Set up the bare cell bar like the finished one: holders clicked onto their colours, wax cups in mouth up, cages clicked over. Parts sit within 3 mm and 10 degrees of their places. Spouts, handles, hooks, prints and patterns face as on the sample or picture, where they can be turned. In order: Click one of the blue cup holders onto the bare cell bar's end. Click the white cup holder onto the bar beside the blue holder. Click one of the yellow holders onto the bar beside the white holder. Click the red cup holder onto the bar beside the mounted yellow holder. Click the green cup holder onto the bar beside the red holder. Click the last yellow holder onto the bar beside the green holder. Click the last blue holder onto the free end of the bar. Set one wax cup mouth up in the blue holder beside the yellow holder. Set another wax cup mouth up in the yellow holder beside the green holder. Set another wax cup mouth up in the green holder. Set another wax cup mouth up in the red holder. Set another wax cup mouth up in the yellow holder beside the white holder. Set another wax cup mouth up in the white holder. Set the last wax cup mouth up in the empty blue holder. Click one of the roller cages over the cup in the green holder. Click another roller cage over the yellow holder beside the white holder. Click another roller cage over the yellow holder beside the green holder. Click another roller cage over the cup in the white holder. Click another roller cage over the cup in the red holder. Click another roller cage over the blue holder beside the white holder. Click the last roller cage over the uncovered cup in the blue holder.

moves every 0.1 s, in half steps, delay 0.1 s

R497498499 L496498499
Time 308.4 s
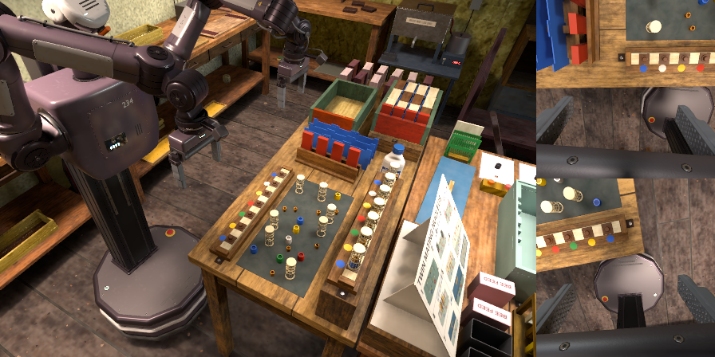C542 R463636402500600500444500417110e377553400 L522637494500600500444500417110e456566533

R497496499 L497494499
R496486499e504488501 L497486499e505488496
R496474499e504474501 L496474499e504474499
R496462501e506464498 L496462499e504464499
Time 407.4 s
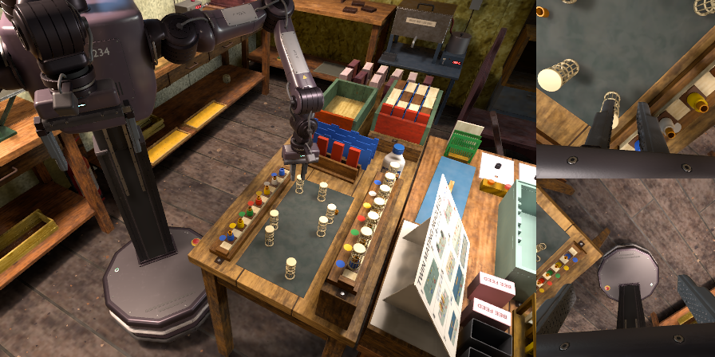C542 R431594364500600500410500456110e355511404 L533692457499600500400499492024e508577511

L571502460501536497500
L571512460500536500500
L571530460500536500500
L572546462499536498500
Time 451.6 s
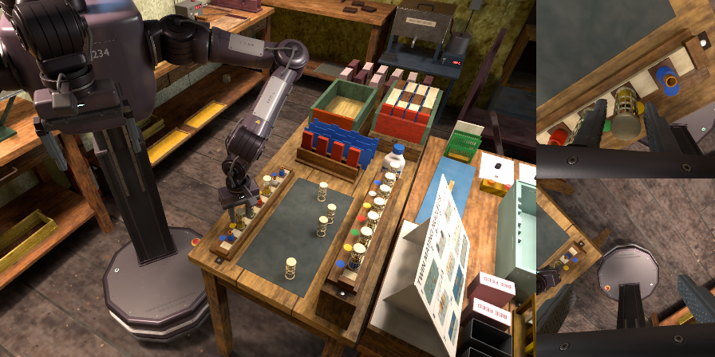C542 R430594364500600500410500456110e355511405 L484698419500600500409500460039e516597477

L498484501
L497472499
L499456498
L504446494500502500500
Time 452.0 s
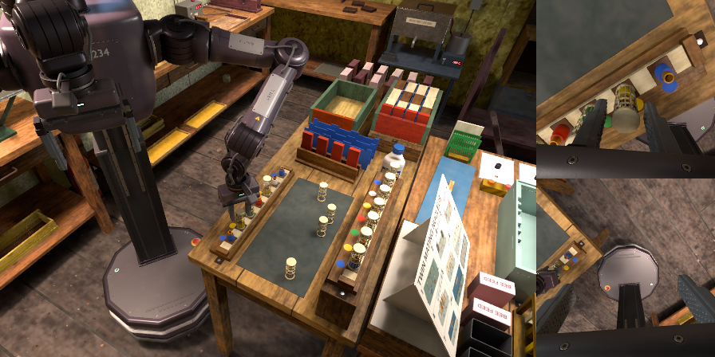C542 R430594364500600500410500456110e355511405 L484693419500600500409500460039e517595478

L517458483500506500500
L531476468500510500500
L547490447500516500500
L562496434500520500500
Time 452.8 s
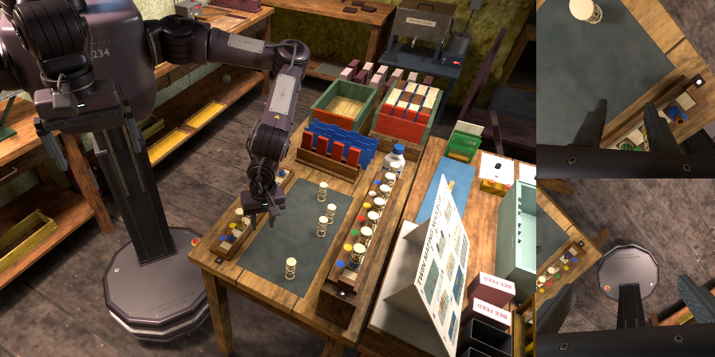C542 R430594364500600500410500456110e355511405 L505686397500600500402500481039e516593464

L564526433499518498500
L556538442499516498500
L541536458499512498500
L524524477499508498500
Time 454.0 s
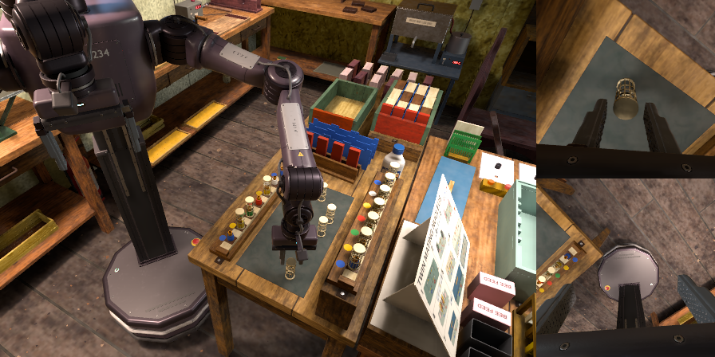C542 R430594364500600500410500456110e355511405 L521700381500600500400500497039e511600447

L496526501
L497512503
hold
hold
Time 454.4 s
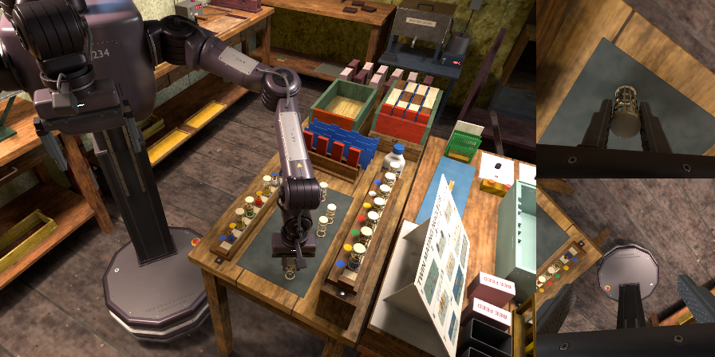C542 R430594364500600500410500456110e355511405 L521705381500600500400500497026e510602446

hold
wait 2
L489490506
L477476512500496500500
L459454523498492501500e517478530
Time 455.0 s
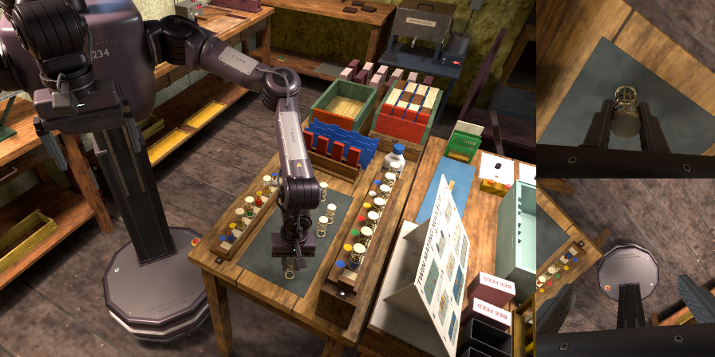C542 R430594364500600500410500456110e355511405 L520705381500600500400500497026e510602446

L444438534500490500500
L430434541500486500500
L421442547500484500500
L419462547500484500500
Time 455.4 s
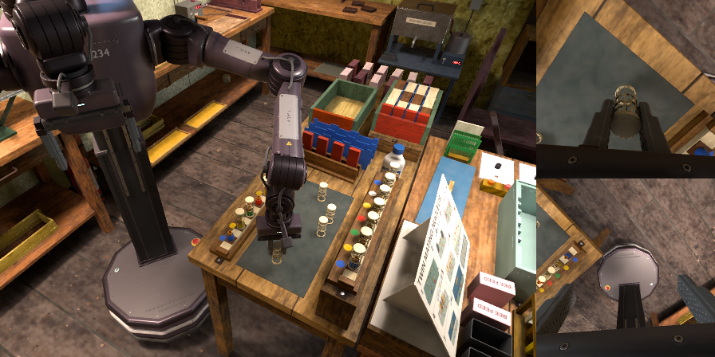C542 R430594364500600500410500456110e355511405 L509693388500600500401500489026e515597456

L417482546501484502500
L417494548503484501500
L418498545503484501500
L428498542500484500500e499504504
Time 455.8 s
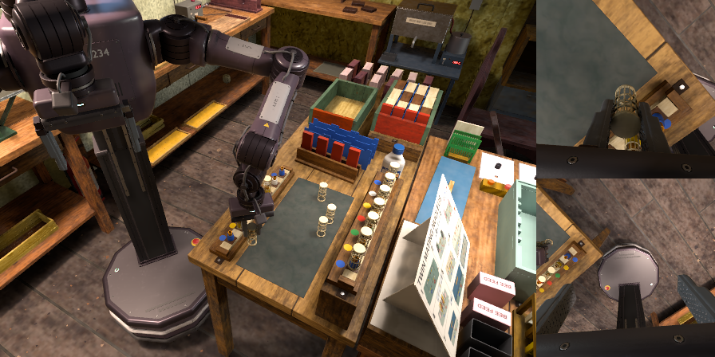C542 R430594364500600500410500456110e355511405 L489688400500600500403500475026e516597464

L437498537500488500500e501502502
L454498527500492500500e501496496
L472500516
L487498506500498500500
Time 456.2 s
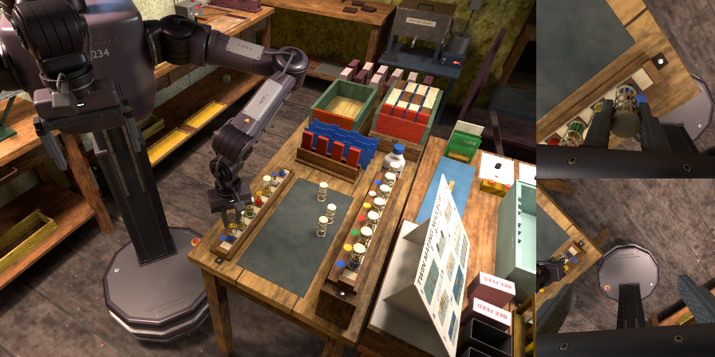C542 R430594364500600500410500456110e355511405 L477688407501600500406500467026e516596464

L494498502
hold
hold
L498508501
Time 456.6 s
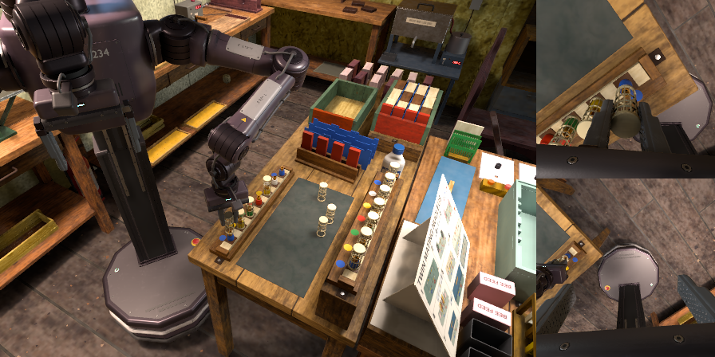C542 R430594364500600500410500456110e355511405 L477688407500600500406500466026e516597464

L498520501
L498526501
L498526501
L498526501
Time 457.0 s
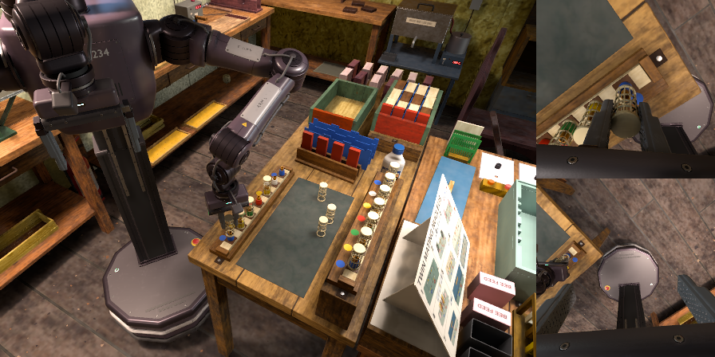C542 R430594364500600500410500456110e355511405 L477693407500600500406500466026e515599463

L499526503
L497520503
L498514501
hold
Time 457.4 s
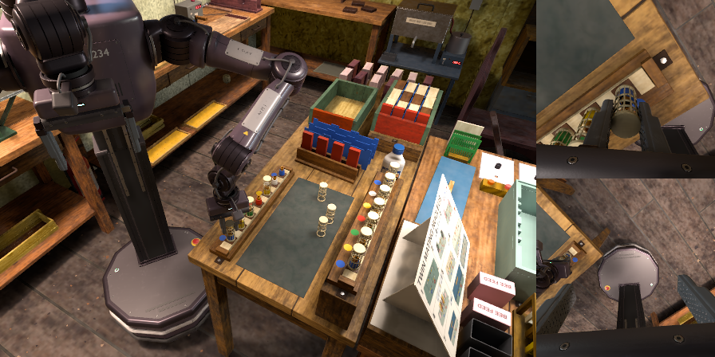C542 R430594364500600500410500456110e355511405 L477697407500600500406500466026e515600463

L498506501
hold
hold
L498488501
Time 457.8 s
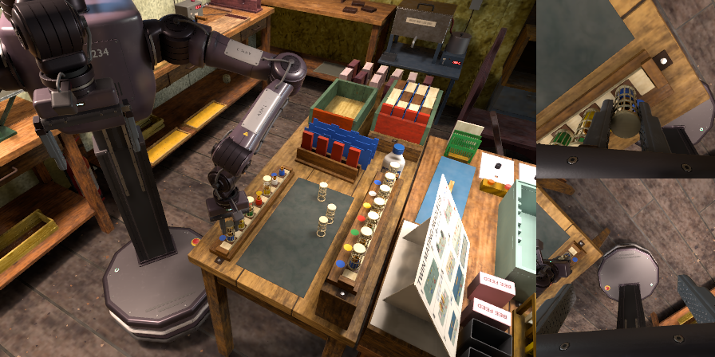C542 R430594364500600500410500456110e355511405 L477698407500600500406500466026e515601463

L498468501
L496452501
L496448501e504478499
L496456501e506474498
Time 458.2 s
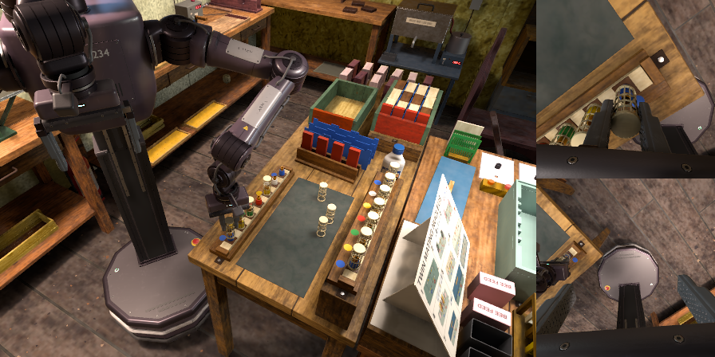C542 R431594363500600500410500456110e355512405 L477692407500600500406500466026e516599464

L499464503e503476497
L503452508e506466506
L508438518e507460521
L518442538e506470547
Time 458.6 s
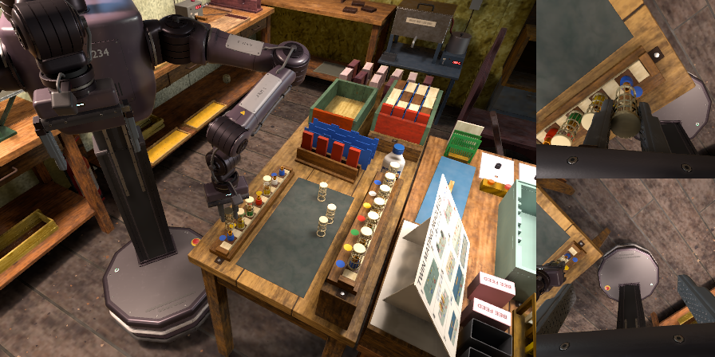C542 R430594364500600500410500456110e355511405 L477682407500600500406500466026e517592465

L527456560e502480573
L537476576e498486596
L542492583e489488610
L543504587e479488609
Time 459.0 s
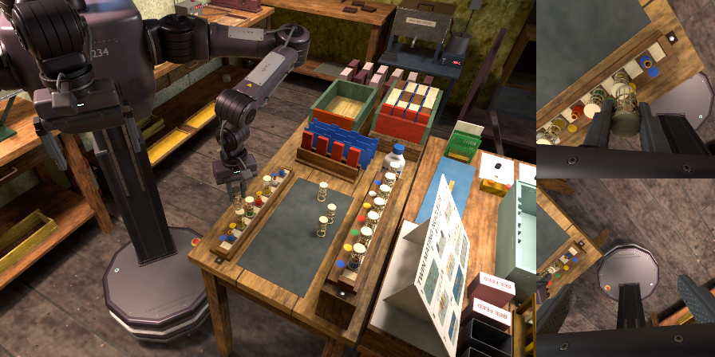C542 R430594364500600500410500456110e355512405 L485673422500600500406500466026e516586488

L542512585
L539528575
L532544563
L521552543
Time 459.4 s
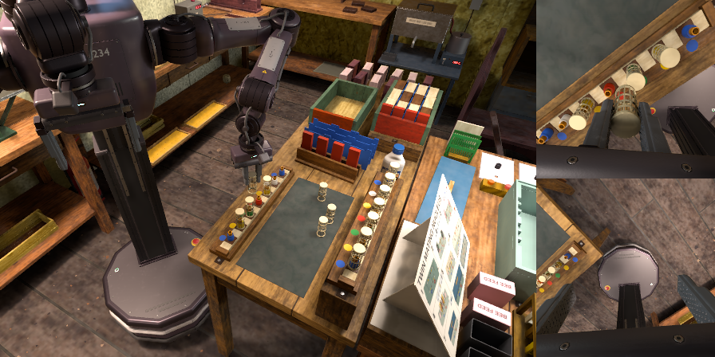C542 R430594364500600500410500456110e355511405 L493676438500600500406500466026e511584505

L511550526
L504536511
L499522503
L498518501
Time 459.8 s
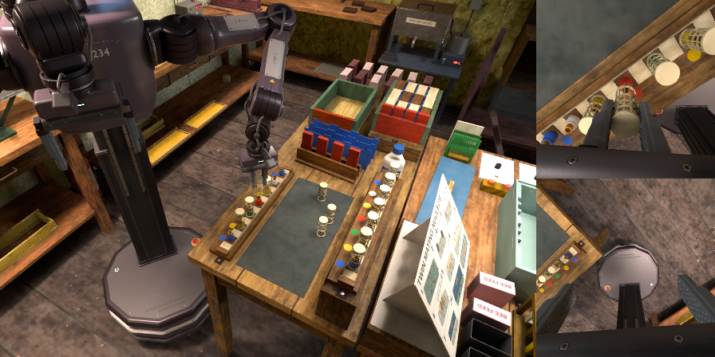C542 R430594364500600500410500456110e355512405 L497687444500600500406500466026e509583508

L496520501
L496524501
L498526501
L498526501
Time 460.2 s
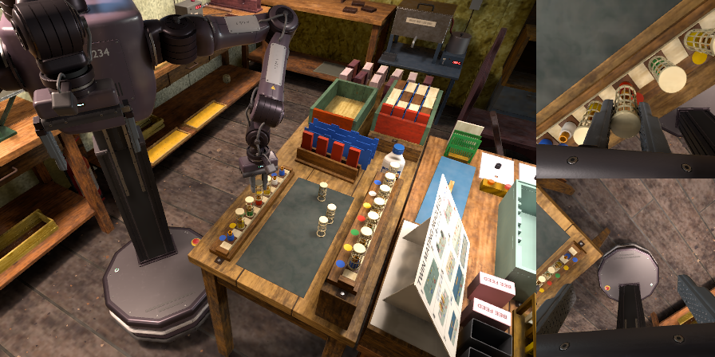C542 R430594364500600500410500456110e355511405 L497693444500600500406500466026e511584506

L498524501
L496520501
L496514501
L498506501
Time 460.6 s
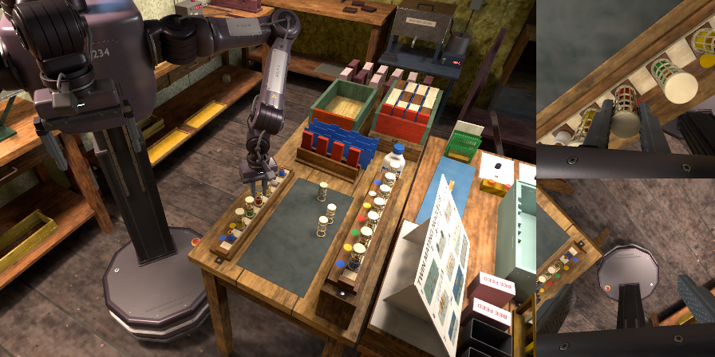C542 R430594364500600500410500456110e355511405 L497698444500600500406500466026e512585503

hold
hold
hold
L498488501
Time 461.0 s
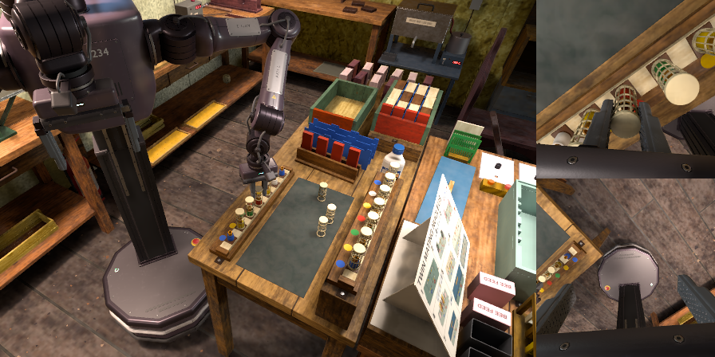C542 R430594364500600500410500456110e355512405 L497698444500600500406500466026e512586503

L498468501
L496452501
L496446501
L497452503
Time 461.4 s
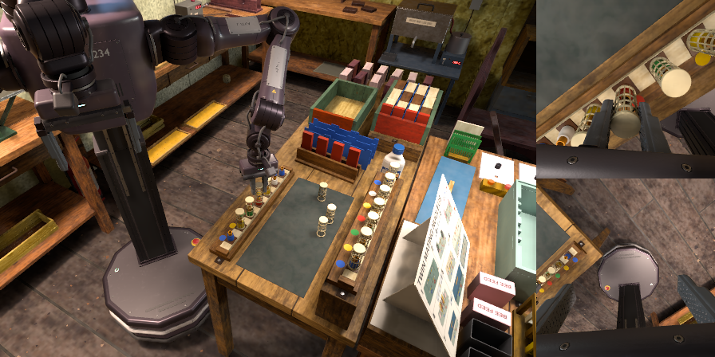C542 R431594364500600500410500456110e355511405 L497691444500600500406500466026e510583508

L499460503
L504448511e483494531
L514434527e469494551
L525446555
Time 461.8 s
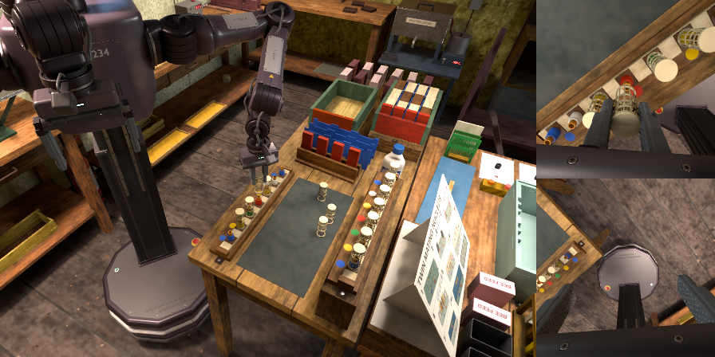C542 R430594363500600500410500456110e355512405 L498679446500600500406500466026e505582516

L535470577
L542504583e446468557
L540532579e458472538
L531552559
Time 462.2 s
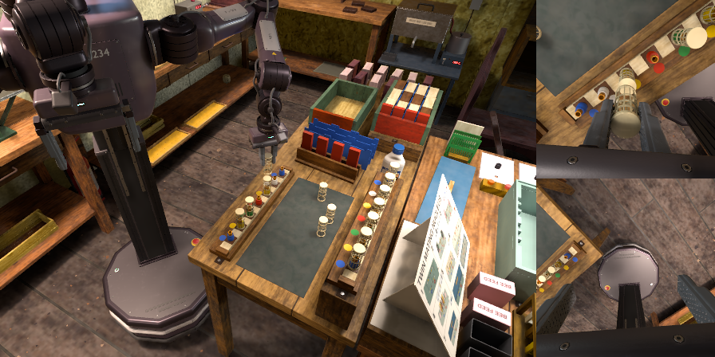C542 R430594364500600500410500456110e355512405 L506676462500600500406500466026e493576529

L521558535
L508546518
L500528506500500500500
L496520501
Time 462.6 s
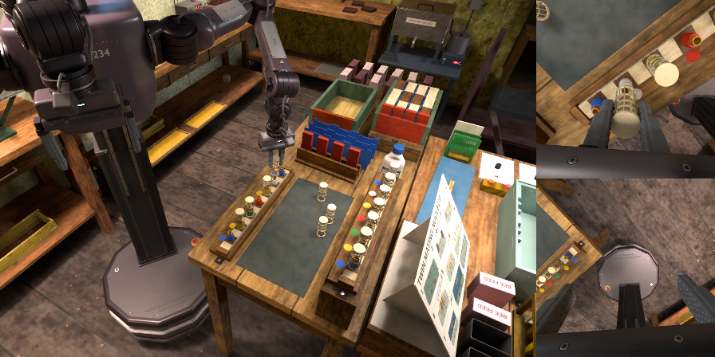C542 R431594363500600500410500456110e355512405 L511687469500600500406500466026e494576528

L494520502
L498524501
L498526501
L497526499
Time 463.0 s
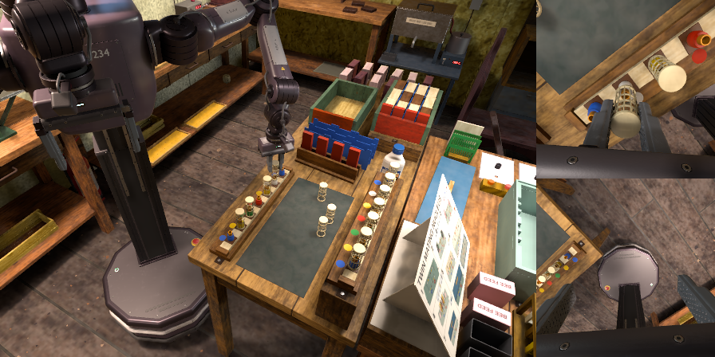C542 R430594364500600500410500456110e355512405 L510693469500600500406500466026e497577525

L498524501
L498520501
L496514501
L498506501
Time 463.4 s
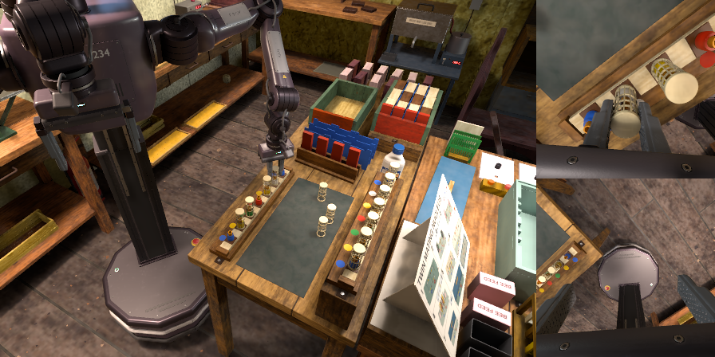C542 R430594364500600500410500456110e355512405 L510698469500600500406500466026e499578523

hold
hold
L498502501
L498500501500500500513
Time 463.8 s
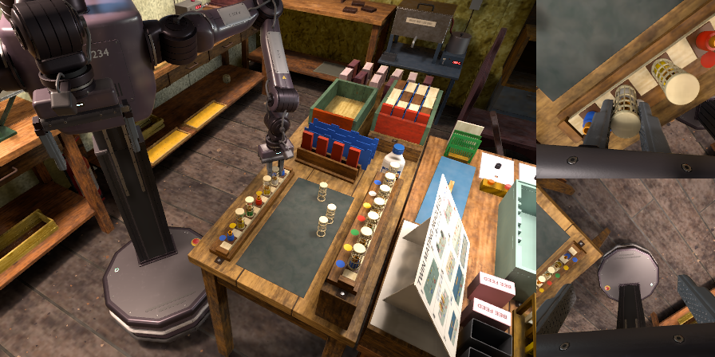C542 R430594364500600500410500456110e355512405 L510698469500600500406500466026e499578523

hold
L498498501
hold
hold
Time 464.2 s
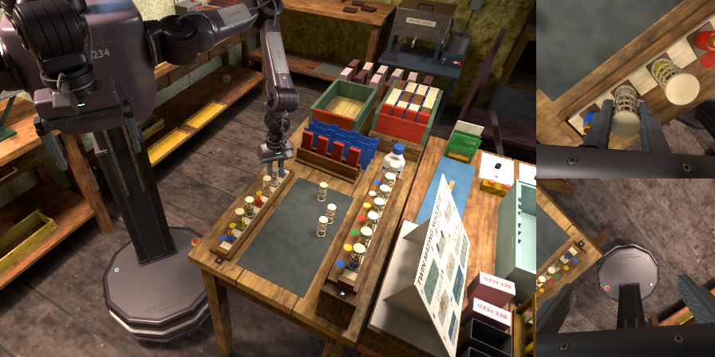C542 R430594364500600500410500456110e355512405 L510698469500600500406500466026e499578523

hold
hold
L496488501
L498476501
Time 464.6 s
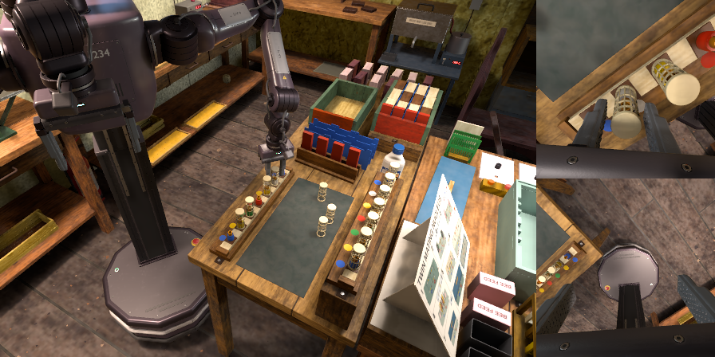C542 R430594364500600500410500456110e355512405 L510698469500600500406500466039e499578523

L498456501
L500442500e475494526
L511442496e481498519
L527450493e494502506
